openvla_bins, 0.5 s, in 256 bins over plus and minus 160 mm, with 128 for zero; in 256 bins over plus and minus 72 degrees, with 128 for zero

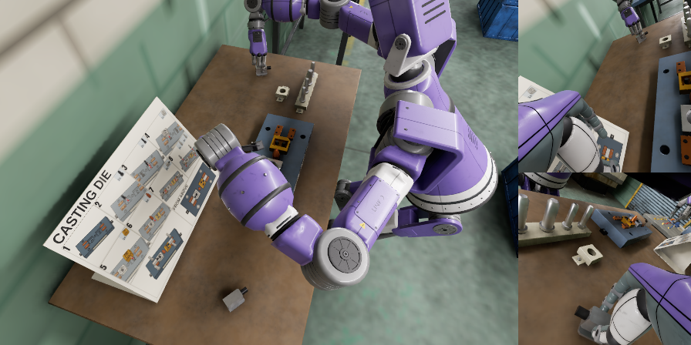R 9 -425 1215, 1 56 83, 6 82 -56, 7, tips 15 31 124, 18 62 126, 6 43 69, -10 40 61. L -100 -21 792, 1 57 82, 37 76 -53, 21, tips 15 -22 124, 15 -72 125, 6 -44 74, -10 -40 66. Base. Camera 792, -2 -57 -82

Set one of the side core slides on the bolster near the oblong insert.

126 128 98 128 157 169 0 128 128 128 128 128 128 128 128 124 128 129 125 128 128 128 128 128 128 56 128 128 128 128 128 128 128 128 128 128 128 128 128 128 128
